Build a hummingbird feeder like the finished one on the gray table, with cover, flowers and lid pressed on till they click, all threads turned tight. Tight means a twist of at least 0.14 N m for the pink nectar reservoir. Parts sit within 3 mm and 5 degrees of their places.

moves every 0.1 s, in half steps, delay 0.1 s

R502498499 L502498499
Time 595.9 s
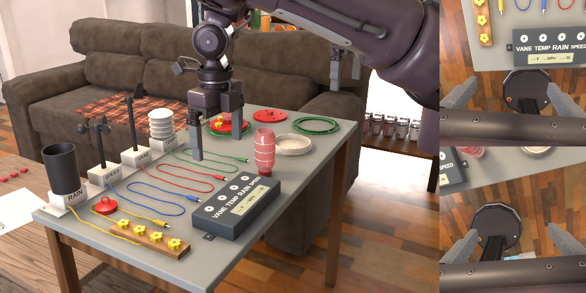C524 R575577509500600500565500576110e647493525 L496589444500600500564500577110e500499372

B502498500
B508493499
B516486498
B524478497
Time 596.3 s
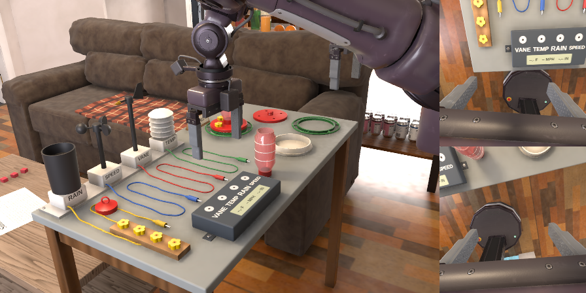C524 R575576512500600500565500576110e646493529 L495588447500600500564500576110e499499377

B532472497
B538467496
B542463495
L502498496 B544459495
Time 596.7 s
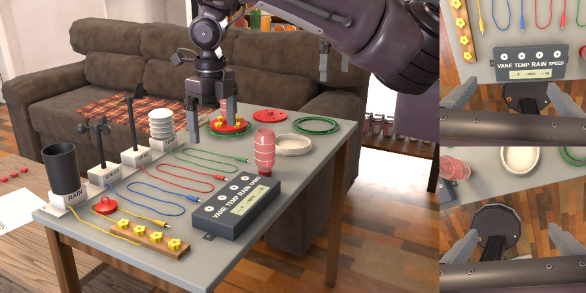C524 R573577535500600500566500575110e644493550 L492589471500600500565500576110e496500400

B546458495
B547458495
B547458495
R501500497 B545460495
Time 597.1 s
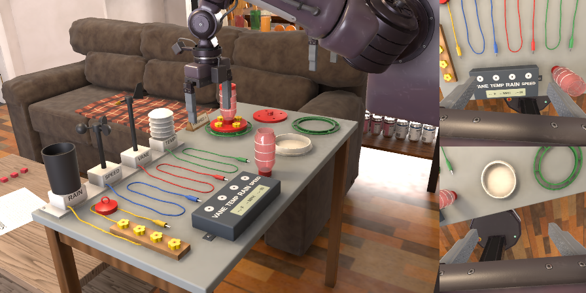C524 R572577563500600500567500574110e643493577 L490589501500600500567500575110e492499429

B541463495
B536468496
B530473497
B523479497
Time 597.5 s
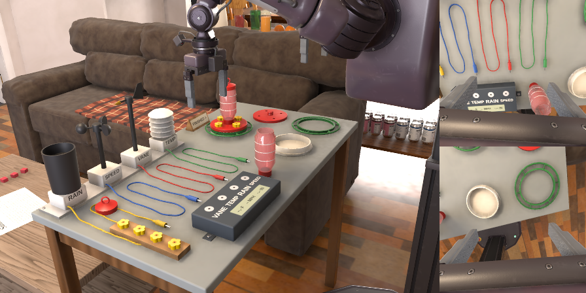C524 R571577586500600499568501574110e643493599 L488589525500600499568500574110e489499452

B516486498
B508493499
hold
hold
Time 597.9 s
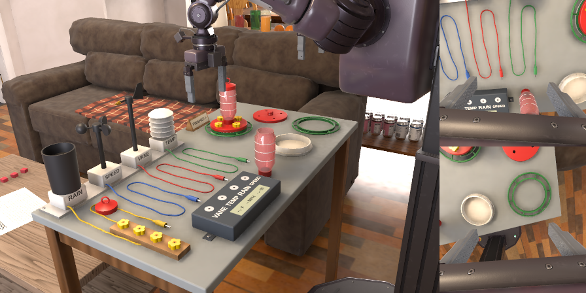C524 R570577592500600499568500573110e642493604 L488589531500600500568500574110e488499458

hold
hold
hold
hold
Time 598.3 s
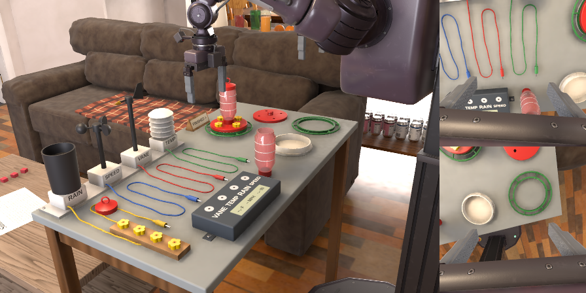C524 R570577591500600500568500573110e642493604 L488589530500600500568500574110e489500458

hold
hold
hold
R503502501500498500460
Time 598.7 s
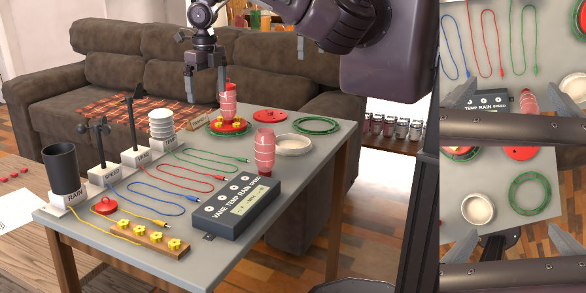C524 R570577591500600500568500573110e642493604 L488589530500600500568500574110e489499458

R507522515500494500460
R513546527500488500460
R520568542500480500500
R523582554500474500460e508536516
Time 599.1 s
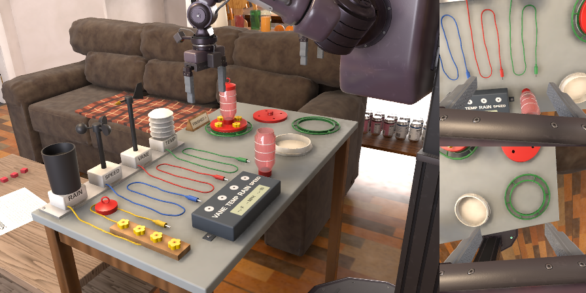C524 R573586597500600499561500579084e644498607 L488589530500600500568500574110e489499458

R526588559501472502460
R525590558501472502460e507550519
R525590558501472502460e509562521
R523590559501472502469e507570519
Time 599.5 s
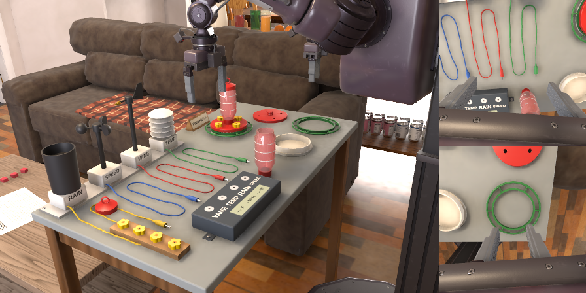C524 R578606610500600499542501591027e646509611 L488588530500600500568500574110e489499458

R523588559502472499500e506572517
R523588554502472499500e501570513
R520590546501474502500e494560509
R517584537501478502500e490552506
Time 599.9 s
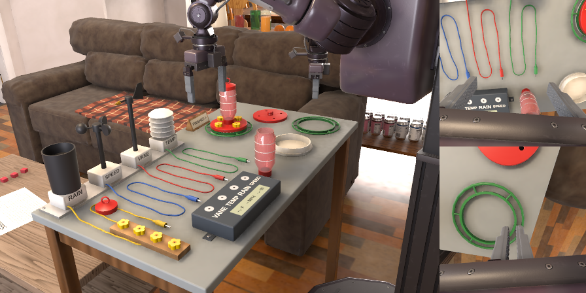C524 R583627623500600499523501597010e648523613 L488589530500600500568500574110e488500458

R509564521e492538505
R503542508501496502500
R500520500
hold
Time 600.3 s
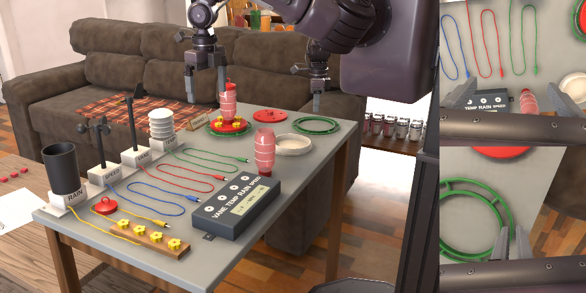C524 R584637626500600500517501598010e646529614 L488589530500600500568500574110e488499458

hold
hold
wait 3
R500496496
hold
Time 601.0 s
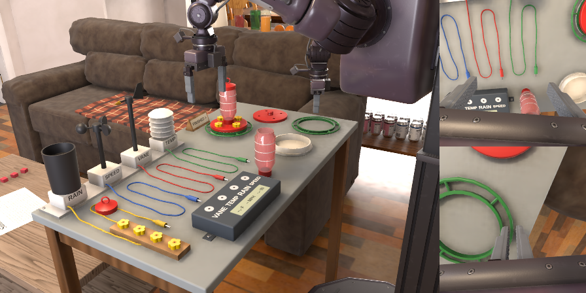C524 R584637626500600500518500598010e646529614 L488589530500600500568500574110e488499458

hold
hold
R500512500
R500522500
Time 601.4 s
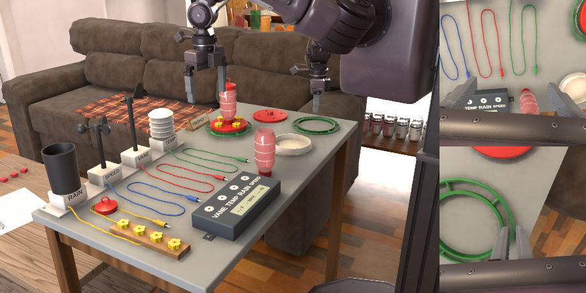C524 R584638626500600500518500598010e646529614 L488589530500600500568500574110e488499458

R501522497
R501514497
R501510497
R501506497
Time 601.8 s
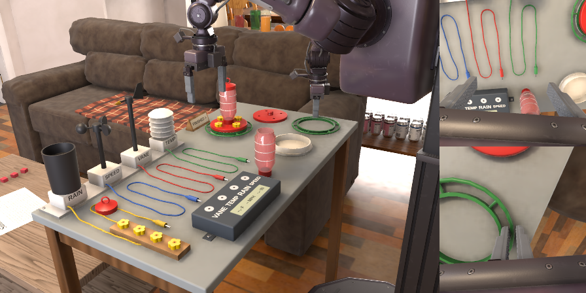C524 R584642626500600500518500598010e645531614 L488589530500600500568500574110e488499458

R501504497
hold
hold
R501498497500500500490
hold
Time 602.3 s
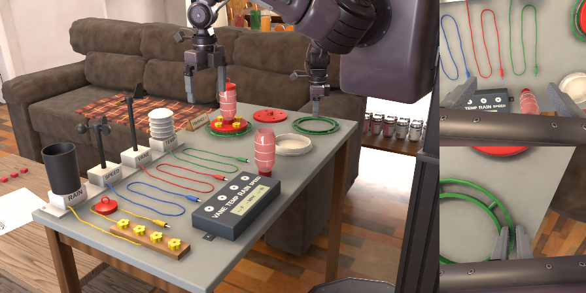C524 R583643626500600500518500598010e644531614 L488589530500600500568500574110e488499458

hold
hold
hold
hold
R501474497
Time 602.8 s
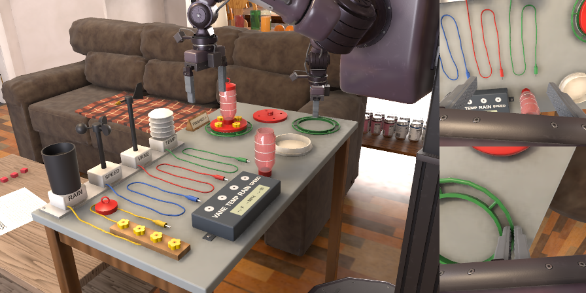C524 R583643626500600500517500598005e644531614 L488589530500600500568500574110e488499458

R497450492
R479446468
R465454442
R453468423
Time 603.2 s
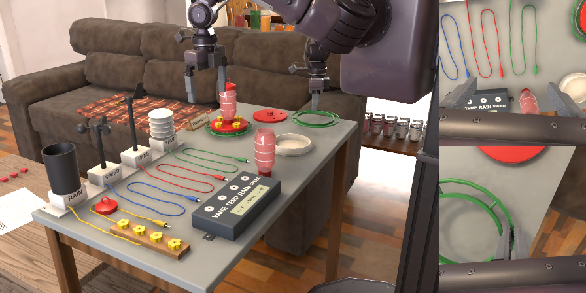C524 R579633619499600500518500598005e645529614 L488588530500600500568500574110e488499458

R448482415
R447488410
R447488410500500500500e433498503
R447490413e426498500
